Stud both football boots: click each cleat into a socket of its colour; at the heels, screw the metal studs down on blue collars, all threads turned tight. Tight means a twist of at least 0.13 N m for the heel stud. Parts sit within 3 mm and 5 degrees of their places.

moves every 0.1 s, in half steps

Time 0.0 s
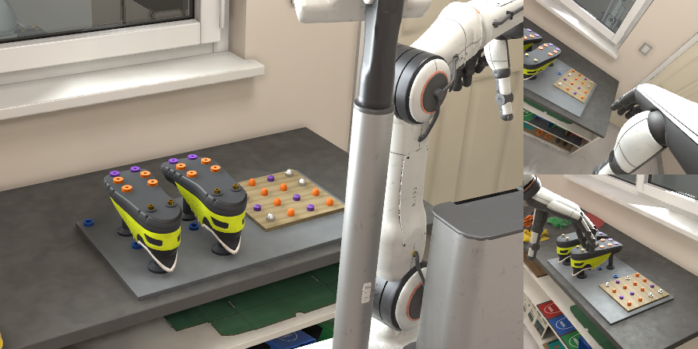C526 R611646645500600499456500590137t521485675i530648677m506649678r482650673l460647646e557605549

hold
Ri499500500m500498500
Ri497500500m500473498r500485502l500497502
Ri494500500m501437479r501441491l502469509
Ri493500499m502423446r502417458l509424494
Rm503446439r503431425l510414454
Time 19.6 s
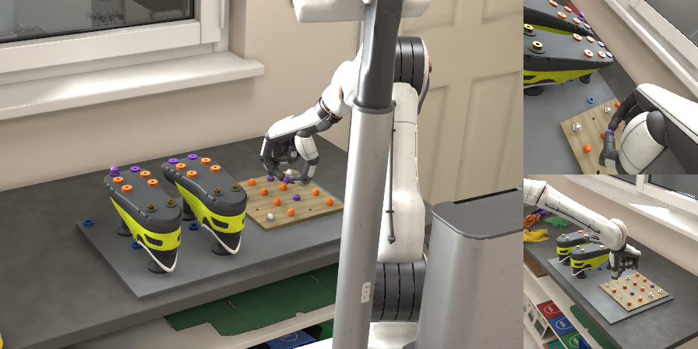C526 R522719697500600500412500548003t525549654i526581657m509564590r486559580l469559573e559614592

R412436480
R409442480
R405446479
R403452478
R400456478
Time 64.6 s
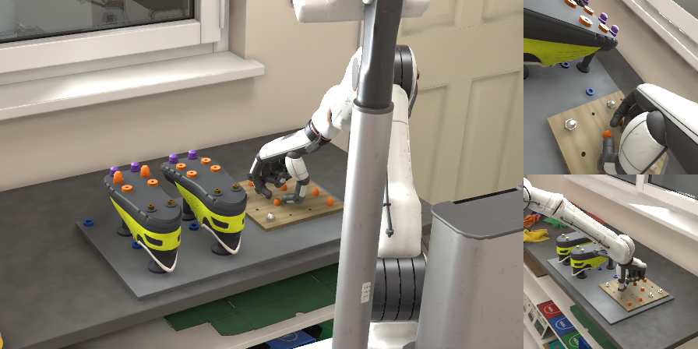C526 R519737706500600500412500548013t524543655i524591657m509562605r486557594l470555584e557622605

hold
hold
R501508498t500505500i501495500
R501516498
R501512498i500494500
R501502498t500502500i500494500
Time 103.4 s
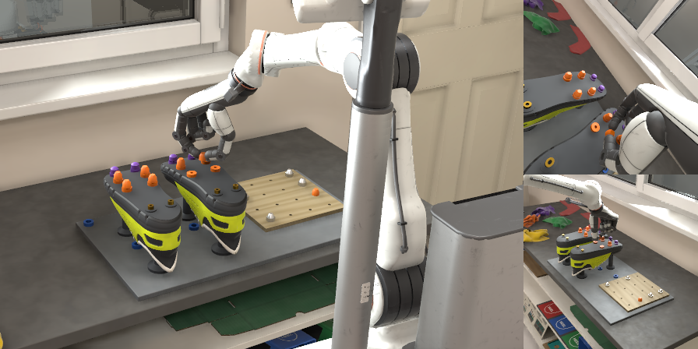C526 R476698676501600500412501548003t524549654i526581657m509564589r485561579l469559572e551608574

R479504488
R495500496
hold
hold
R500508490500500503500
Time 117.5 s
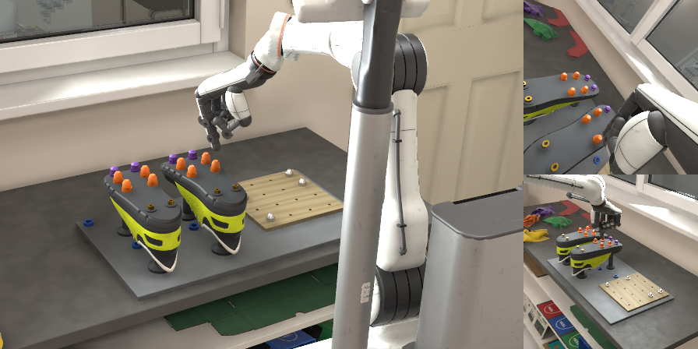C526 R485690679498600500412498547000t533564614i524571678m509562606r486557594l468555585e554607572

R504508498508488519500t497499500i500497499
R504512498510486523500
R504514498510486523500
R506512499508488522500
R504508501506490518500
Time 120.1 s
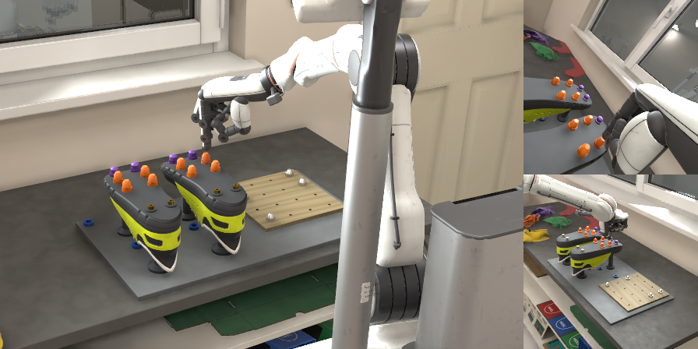C526 R479694689472596508409471531000t530563614i525567677m509562606r486557594l469555585e553611583

R503528500
R504532498
R504544498i499503501
R504556498
R504556498i499504501
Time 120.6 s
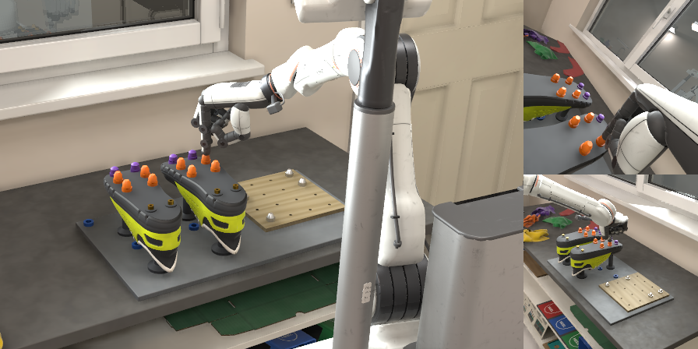C526 R479697689470595509410468531000t530562614i525566676m509562606r486557594l469555585e553611584

R502550497
R501518498
R499484502i499504501
R485474513i499504501
R471474528
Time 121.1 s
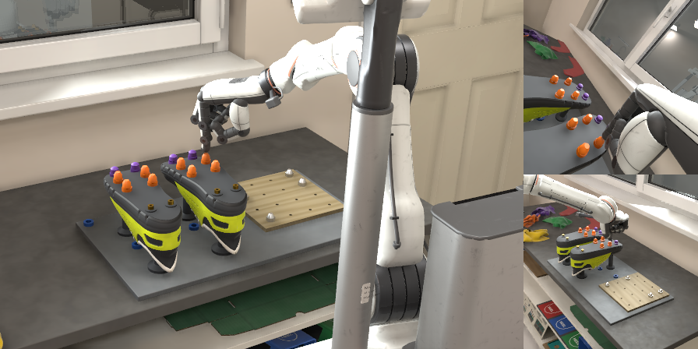C526 R478694690471595508410470531000t530562614i525567676m509562606r486557594l469555585e553611584

R466496534i499503501
R467516533i500502501
R480524520i500501500
R495526506
R501530498
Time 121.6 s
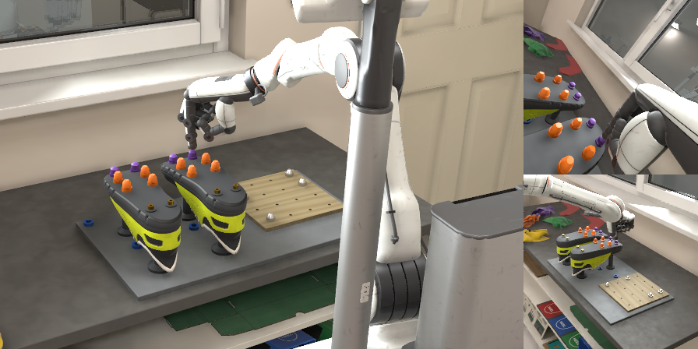C526 R471698697472596508409471531000t530563614i525568677m509562606r486557594l469555585e549615592

R502536497i500499500
R504550498i499502501
R503564500i500501501
R503566500
R501560498
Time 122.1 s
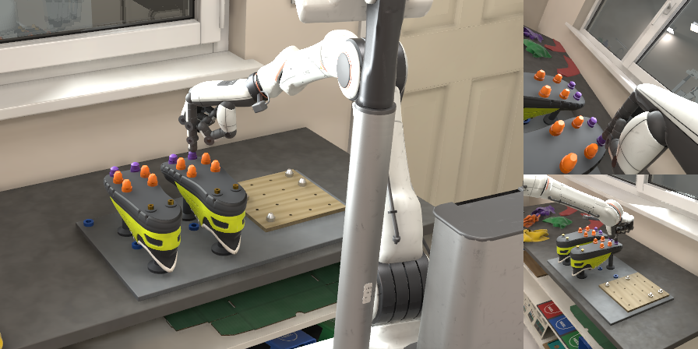C526 R471699697468594510411467531000t530563614i525567677m509562606r486557594l469555585e549615592

R500526500i500499500
R496490499i500501500
R479476488i500499500
R461470475
R455482467
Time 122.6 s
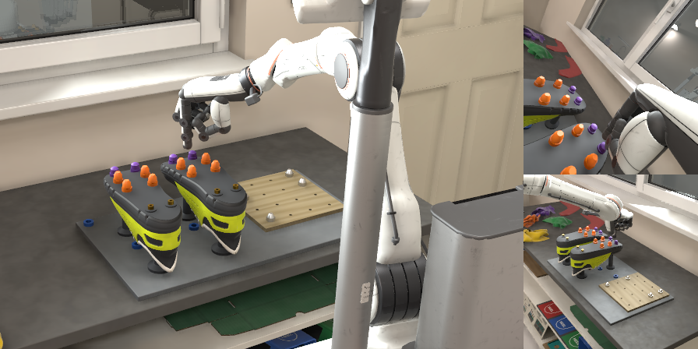C526 R467696694471595508410470531000t530563614i525567677m509562606r486557594l469555585e549614590

R459498471
R476514482
R492524491
R501532498
R503536500
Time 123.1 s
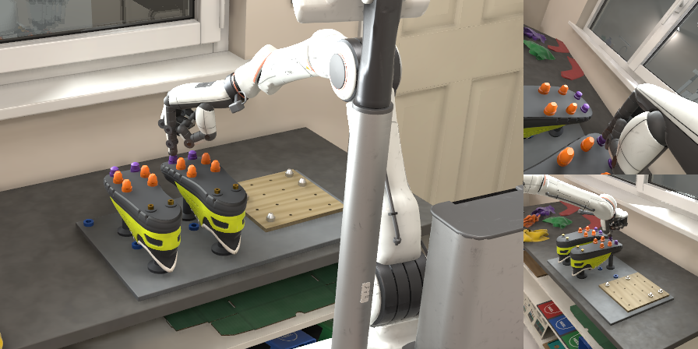C526 R460699691471595509410470531000t530563614i524568677m509562606r486557594l469555585e547614589

R504548498i500499500
R504560498
R503562500
R503556500
R503520500
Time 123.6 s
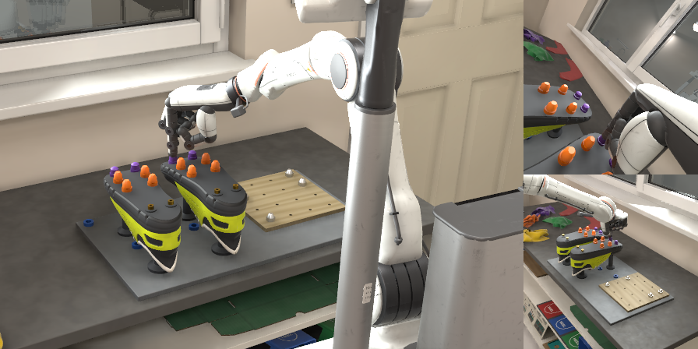C526 R460700691469595510411468531000t530563614i524568677m509562606r486557594l469555585e547614589

R504484495
R510462480
R521452463
R527470452i500501501
R524494456
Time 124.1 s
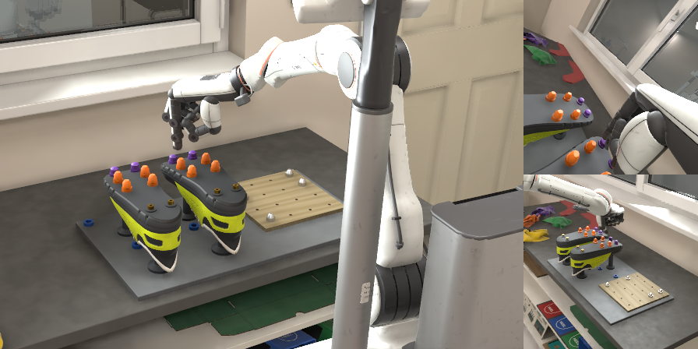C526 R464693684471595509410470531000t530563614i525567676m509562606r486557594l469555585e550610581

R515502471
hold
Ri500499500
Ri500498500
R503502500i500499500
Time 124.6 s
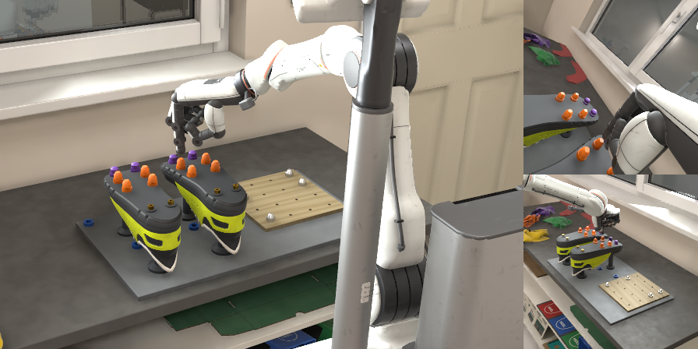C526 R466693681472595509410470531000t530563614i525567677m509562606r486557594l469555585e551609578

R503512500i500501500
R503524500501500498500
R503534500
R501536498
R504548498
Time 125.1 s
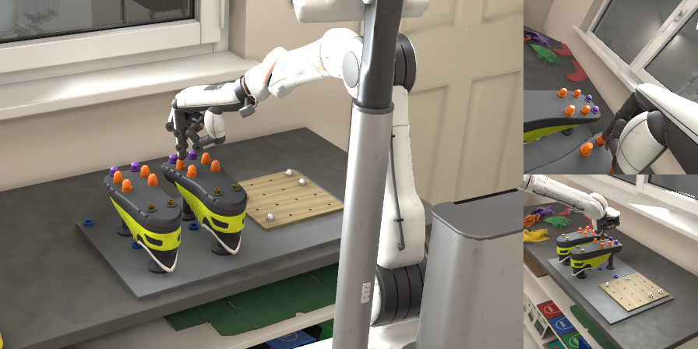C526 R466697681471595510410470531000t530562614i525566676m509562606r486557594l469555585e551610579

R503560500i499503501
R501562498i499504501
R501556498
R500524500i499504501
R501490498
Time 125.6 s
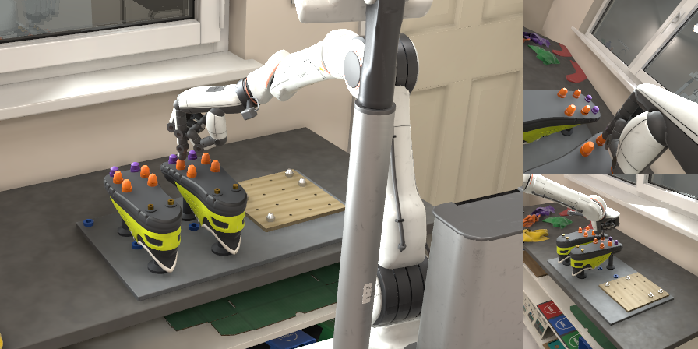C526 R466697681470595510410469531000t530562614i525567676m509562606r486557594l469555585e551610579

R511476483i499505502
R524472466i499505502
R533484457i500502501
R531500461i500499500
R518514474
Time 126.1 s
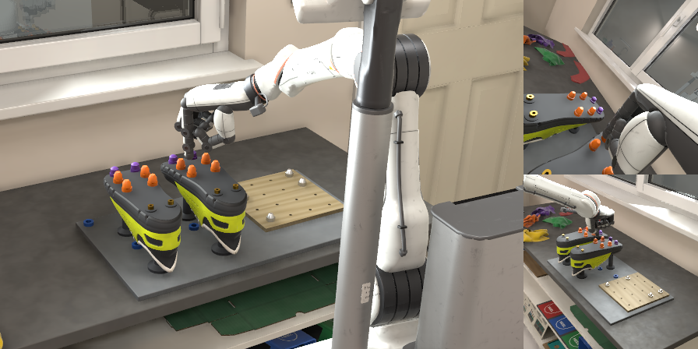C526 R472693673472596510410470531000t530563614i524569677m509562606r486557594l469555585e555607570

R507524491
R501530498
R502534501
R503542500498500499500i500498499
R503552500
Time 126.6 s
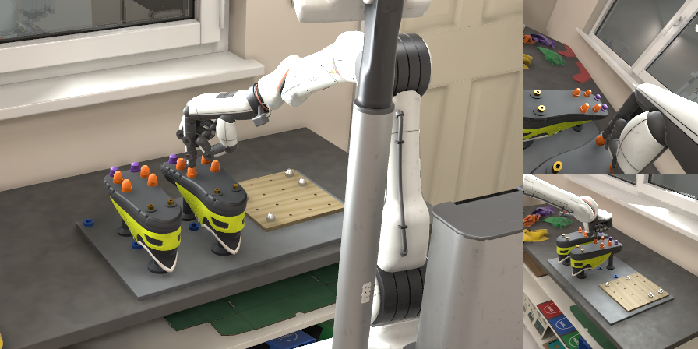C526 R472697672471595510410469531000t530563614i524569677m509562606r486557594l469555585e555607571

R503554500i501497499
R504548498i500498500
R504518498
R498486496i500497499
R474474485i500497499
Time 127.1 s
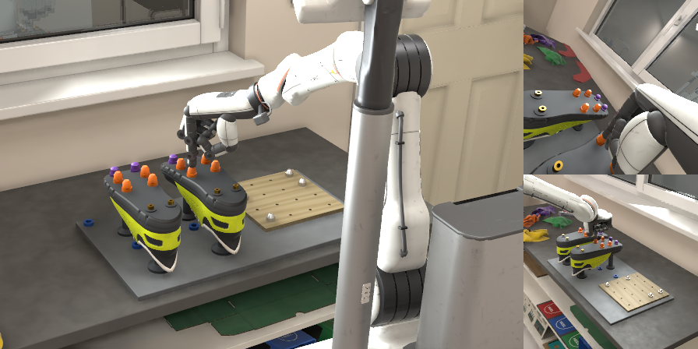C526 R472696672472596509410470531000t530563614i524567677m509562606r486557594l469555585e555607570

R452472470i500499500
R441484462i500502501
R440494460
R441500462
R446504465
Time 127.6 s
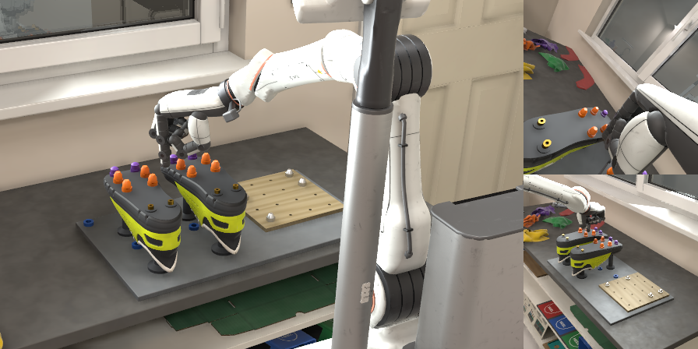C526 R459693664473596509409472531000t530563614i525567677m509562606r486557594l469555585e554607566

R467514477
R492522491
R501528498
R503532500
R504546501
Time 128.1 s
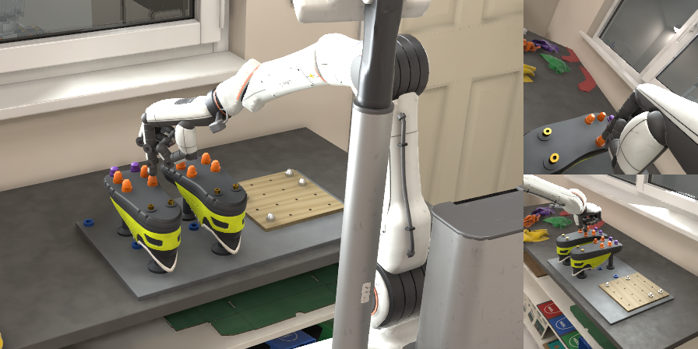C526 R452696660471595509410470531000t530563614i525566676m509562606r486557594l469555585e553607567

R504558501i499502501
R503560500
R503554500
R502524501i499502501
R499492504i500501500
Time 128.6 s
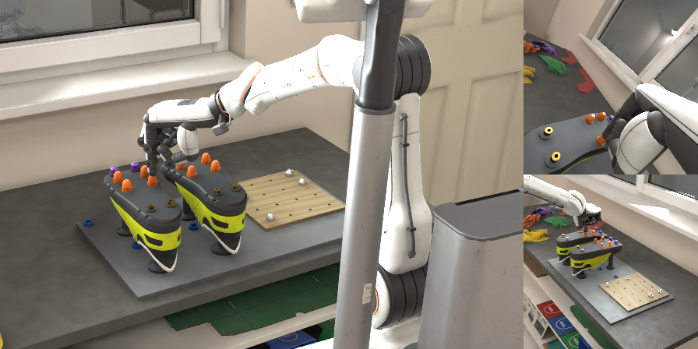C526 R453696660470595509410469531000t530563614i524569677m509562606r486557594l469555585e553607567

R490478523
R482472539
R480488542
R481502541i499502501
R489514527
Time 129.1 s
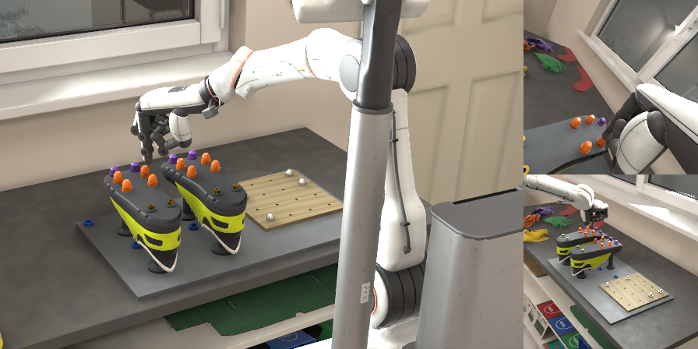C526 R448694669473596508409472531000t530562614i525566676m509562606r486557594l469555585e549609574

R498522509
R501528498i500501500
R504534498
R504548498i500498499
R504560498i500499500
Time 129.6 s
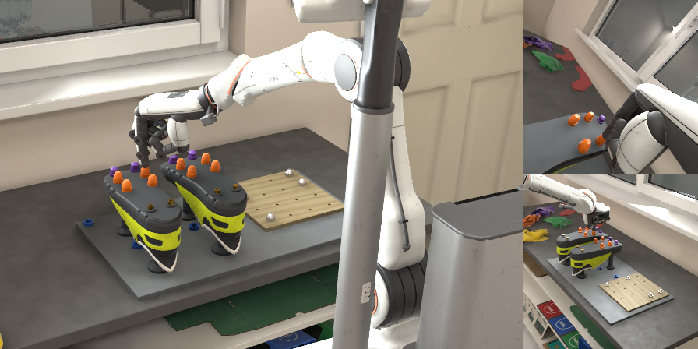C526 R447697670471595510410469531000t530563614i524568677m509562606r486557594l469555585e547609576

R504562498i500497499
R505554496i500498500
R502522497
R500488500
R488476516i500498499
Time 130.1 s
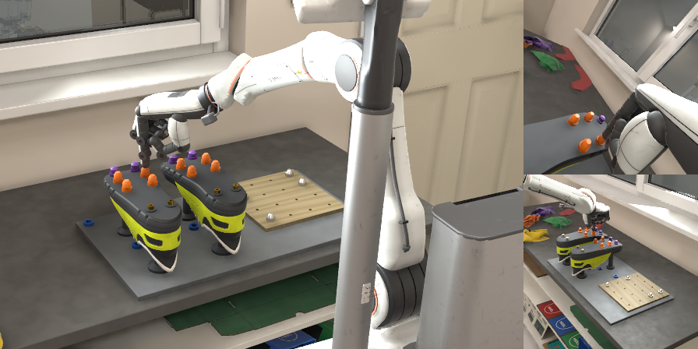C526 R448696670472596509410470531000t530563614i525567677m509562606r486557594l469555585e548609576

R478476531
R472496539i500502501
R473514538
R484514523
hold
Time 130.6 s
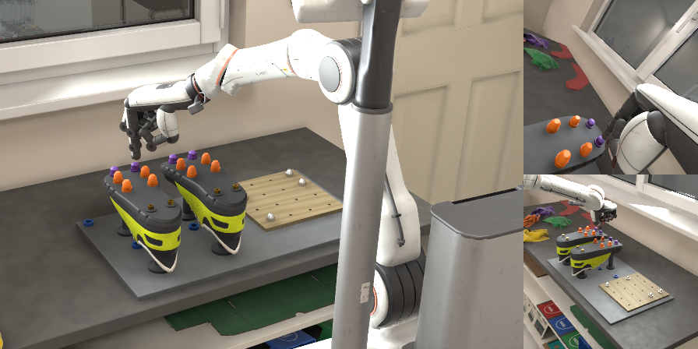C526 R441696679473596508409472531000t530563614i525566676m509562606r486557594l469555585e542613584

hold
hold
R501510498
R501520498502500501500
R502532497
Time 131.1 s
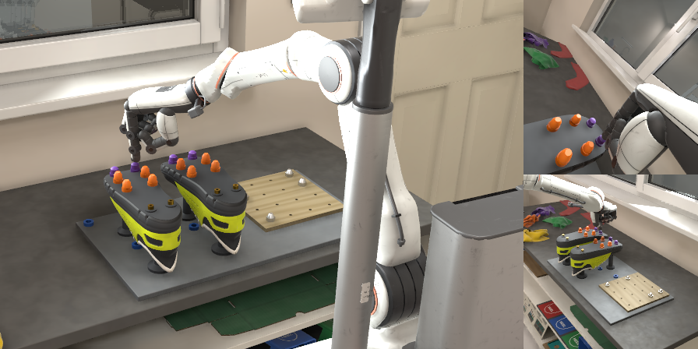C526 R441698679472596509409471531000t530563614i525566676m509562606r486557594l469555585e542613584

R502536497
R504550498i499502501
R501564498
R501568498
R501562498i499502501
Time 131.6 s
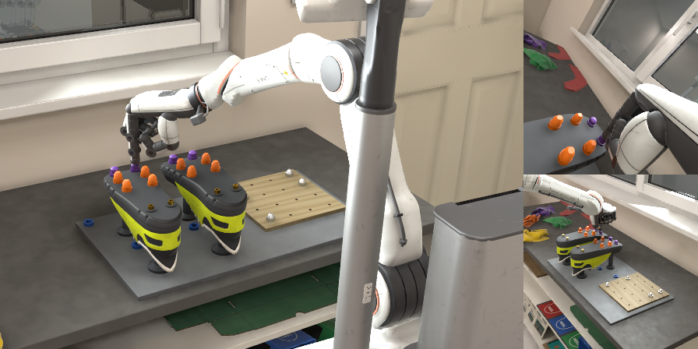C526 R441699679469594511411467531000t530563614i524567677m509562606r486557594l469555585e542613584

R500526500
R496490499
R479474488
R461470475
R456484468i500501500
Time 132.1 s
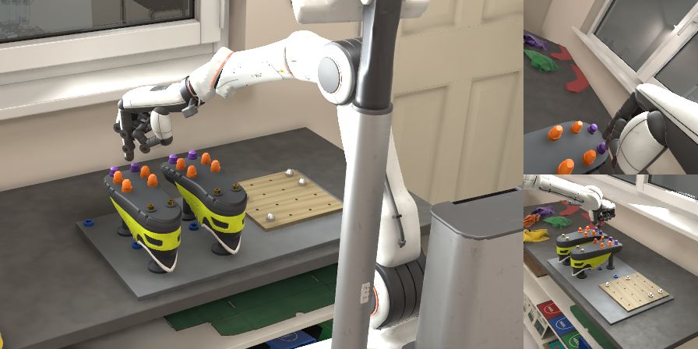C526 R437696676472596509410470531000t530563614i525567677m509562606r486557594l469555585e541613583

R458498470
R475514483
R494524495
R504532498
R504536498
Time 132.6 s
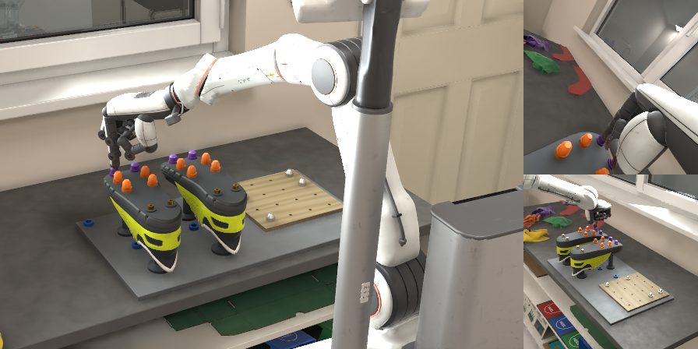C526 R431699672472595509410470531000t530562614i525565676m509562606r486557594l469555585e539613583

R503552500
R503566500i499503501
R503568500i500502501
R503562500
R500526500i499504501
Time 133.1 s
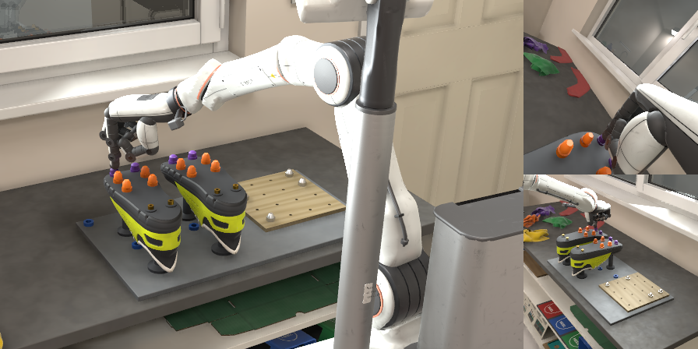C526 R431699672469594511411467531000t530562614i525567677m509562606r486557594l469555585e539613583

R501488496
R506466479
R514452460i499504501
R519470449i499503501
R520494452
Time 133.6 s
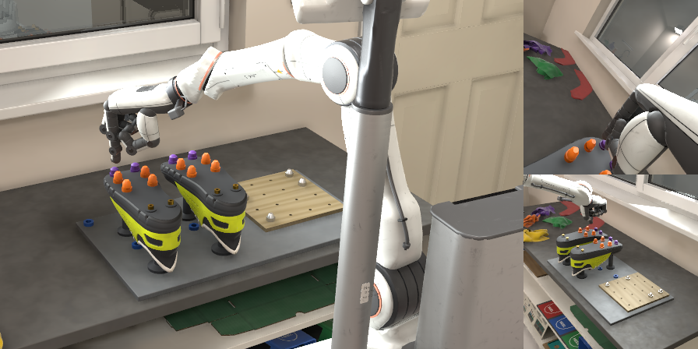C526 R433693665472595510410470531000t530563614i525567676m509562606r486557594l469555585e544610576

R512514471i500501500
R506524489
R503532500i500501500
R503536500
R503548500
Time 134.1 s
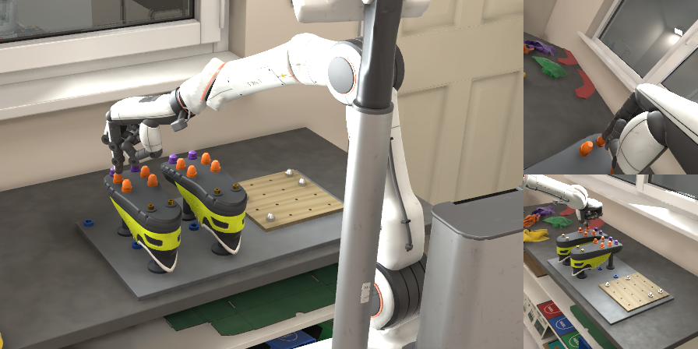C526 R434697662471595510410469531000t530562614i525565676m509562606r486557594l469555585e545609574

R503562500
R503564500i500502501
R502558501
R500524500i499502501
R501488498i499503501
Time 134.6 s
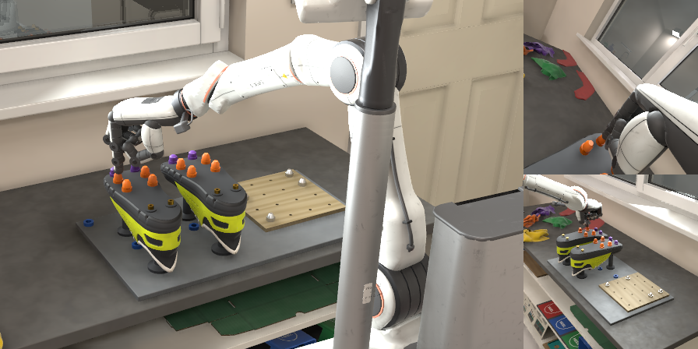C526 R435696661470595510410468531000t530563614i525568677m509562606r486557594l469555585e545609574

R509476485i499503501
R521472466i499502501
R530484455i500499500
R528498458
R518514474
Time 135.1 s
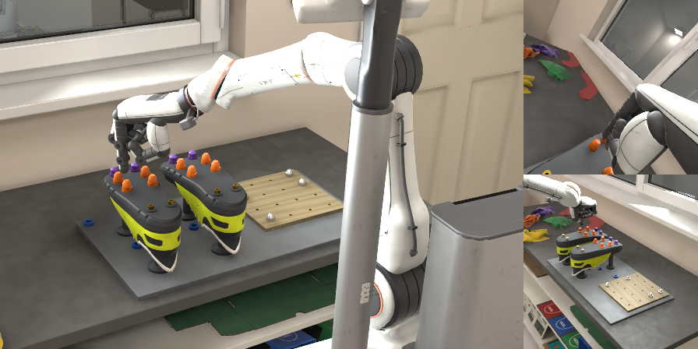C526 R439693653472595510410470531000t530563614i524568677m509562606r486557594l469555585e551607566

R507524491
R503532500
R502534501
R503544500
R502558501
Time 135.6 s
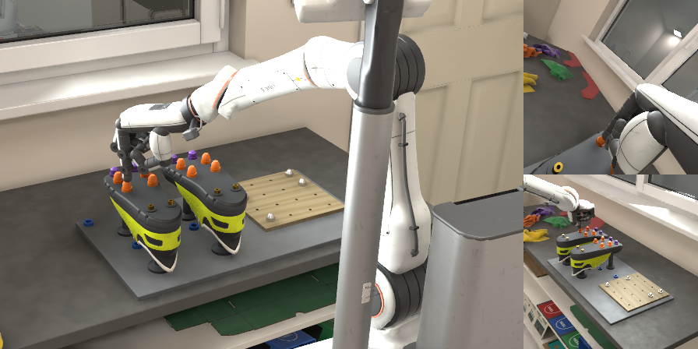C526 R440696652470595510410468531000t530563614i525566676m509562606r486557594l469555585e551607566

R502560501i499503501
R502554501i499504501
R500522500
R500488500i499504501
R499470502i499505502
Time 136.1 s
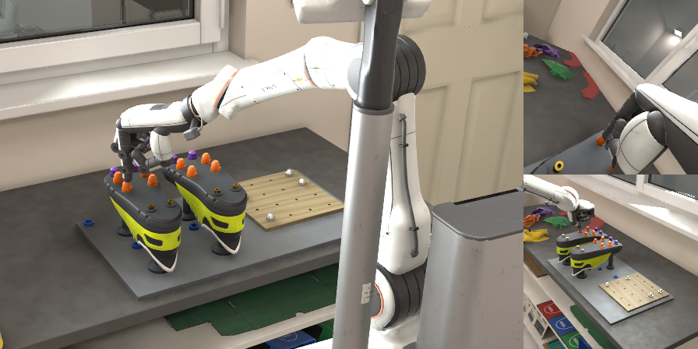C526 R440696652471595509410470531000t530562614i525567676m509562606r486557594l469555585e551607566

R500460500i499505502
R503474500i500501500
R503490500
Ri500499500
hold
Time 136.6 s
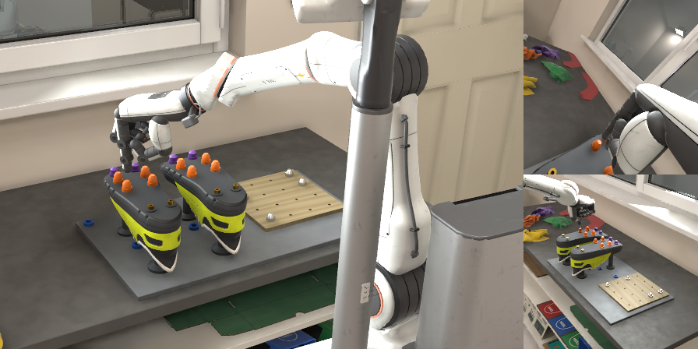C526 R440691652472596509410470531000t530563614i525566676m509562606r486557594l469555585e552606565

R500500497
R494506482499494494500
R485514463497488488500
R478526447496484479500
R475540438495480474500
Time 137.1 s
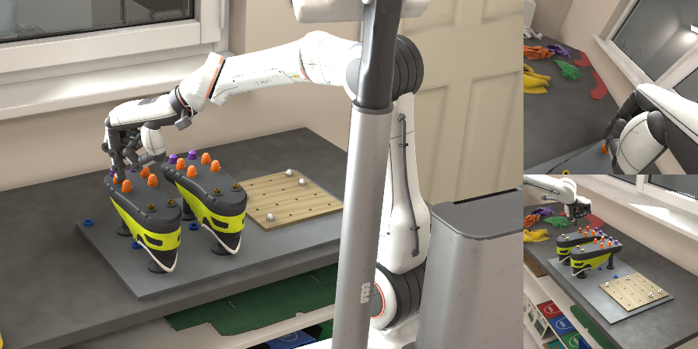C526 R437694645480598506405479524000t530563614i524568677m509562606r486557594l469555585e550607566

R478550437496480469500
R487556442497482468500
R495558451499486466500
R501558460500490464500
R505554471504492462500
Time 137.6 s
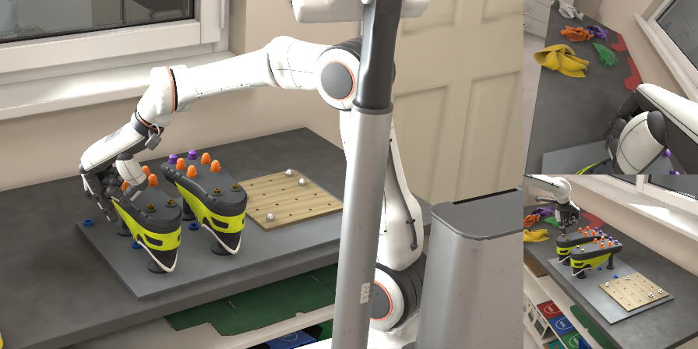C526 R435710631511599503401511510000t530563614i524568677m509562606r486557594l469555585e539610570

R508550481508494463500
R509544492513496464500
R507540501517498465500
R501532511522500469500
R497526520525502471500
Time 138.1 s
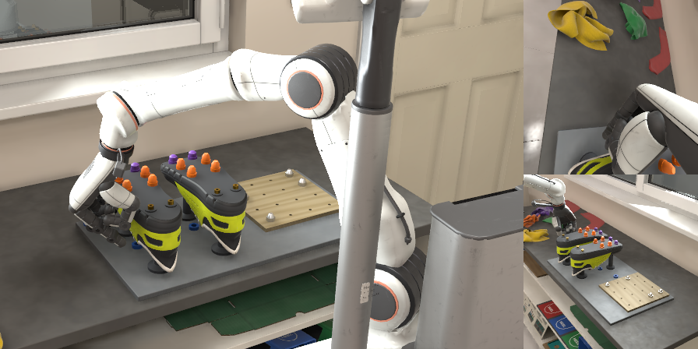C526 R438722630543589515410541511000t530563614i524568677m509562606r486557594l469555585e526615573

R492516529528502474500
R486510535530504478500
R478502538535504481500
R471496543537504485500
R463488545540504491500
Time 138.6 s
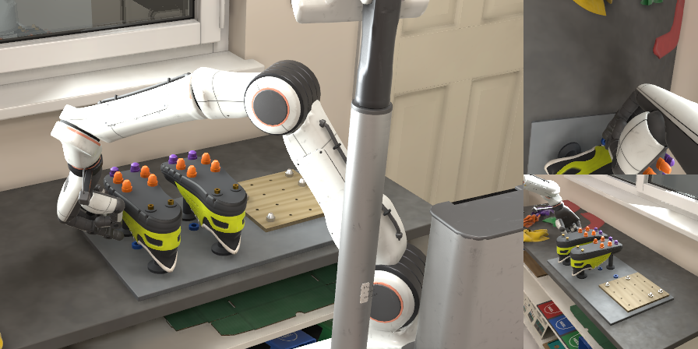C526 R434723641560572535420553529000t530563614i524568677m509562606r486557594l469555585e512623574

R458482544539504495500
R454476540540504501500
R451474540540504504500
R449476536539502502500
R457486535536502500500
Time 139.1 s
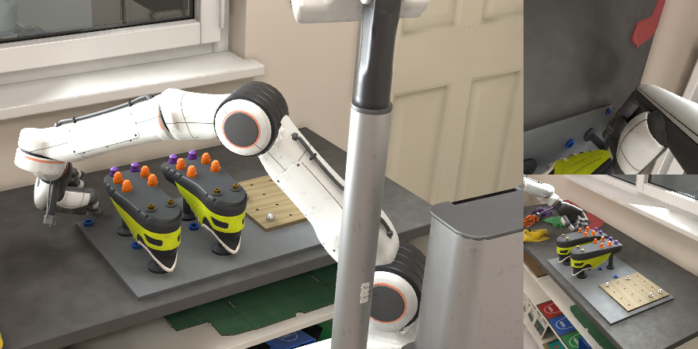C526 R421717653563555554423539550000t530563614i524568677m509562606r486557594l469555585e501632573

R496524522522500492500
R539560508506500482500
R563564501499500484500
R562546495497500490500
R553530491498500496500
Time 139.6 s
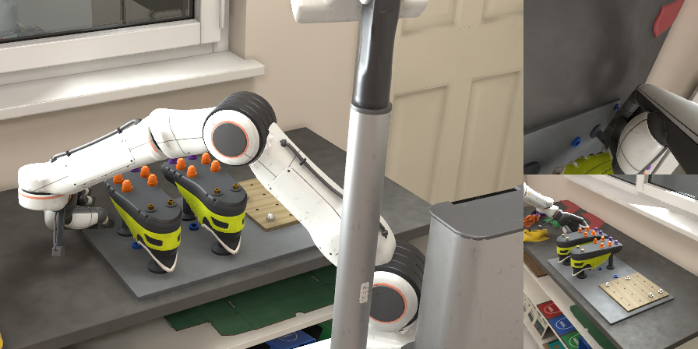C526 R428727656568544558427541554000t530563614i524568677m509562606r486557594l469555585e498635574

R543524490
R525512494
hold
hold
hold
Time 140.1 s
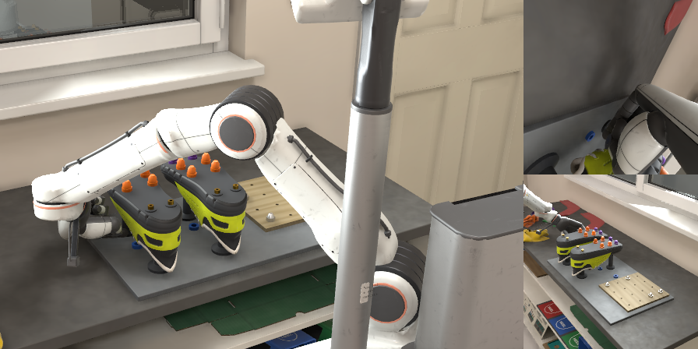C526 R435731655569544558427542554000t530563614i524568677m509562606r486557594l469555585e500633574

R488488503
R471478508
R465476509
R471478508
R485486503
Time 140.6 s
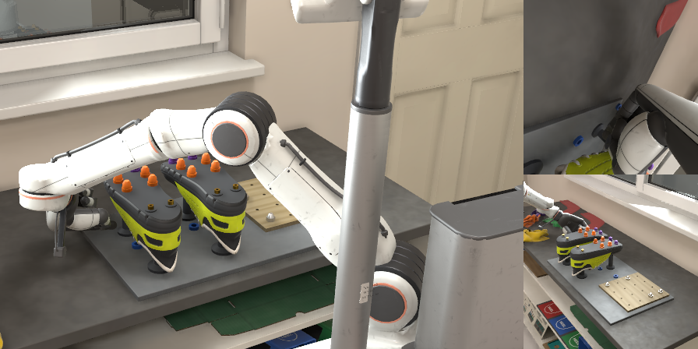C526 R428727657569544557428543554000t530563614i524568677m509562606r486557594l469555585e497636574

R497494500500500500500
hold
R503498500
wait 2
R495478496
R487456495
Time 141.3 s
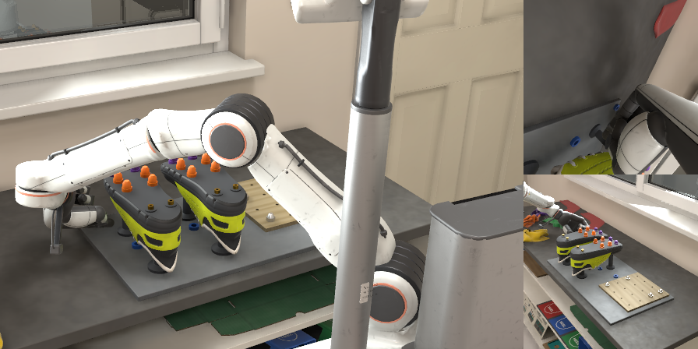C526 R427725657569544557428543554000t530563614i524568677m509562606r486557594l469555585e497637574

R482434491
R483422492
R489410494
R498406499
R509410502
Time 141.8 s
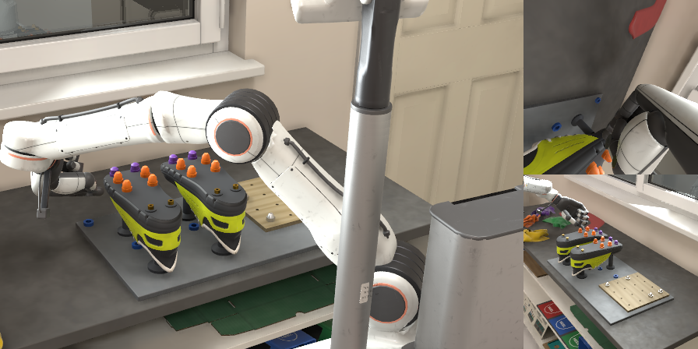C526 R423704655569544558427543554000t530563614i524568677m509562606r486557594l469555585e499633573

R519420505
R522446507
R522468507
R515486504
hold
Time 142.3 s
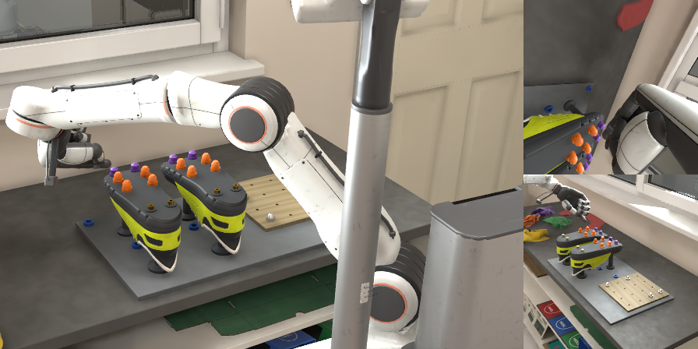C526 R427692657569544557428543554000t530563614i524568677m509562606r486557594l469555585e504629572

hold
Ri500501500
R503498500t510508506i498522505m500500508r500500501
Rt529530512i499568503m498515545r500501525l500499509
Rt542550508i503607481m496576571r496533565l495509539
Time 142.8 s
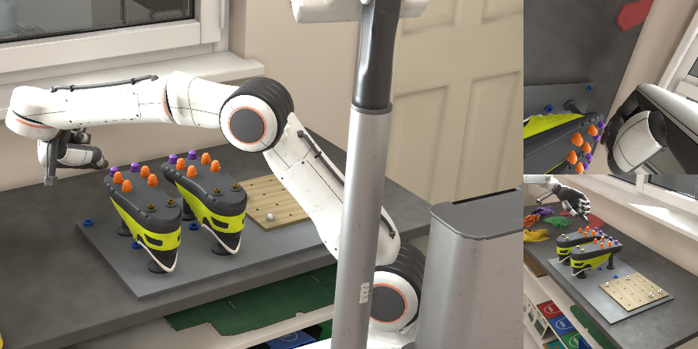C526 R427692657569544557428543554000t542573622i522596683m508562622r486556601l469554587e504629572

Rt540560494i513601463m497638539r491605566l481559561
Rt521557475i513565459m500635489r490642516l472610530
Rt503536478i510527475r494609477l478601497
Rt500515485i504505494m501516488r499535482l495551482
Rt497501501i503494507m500486511r501502499l501515489
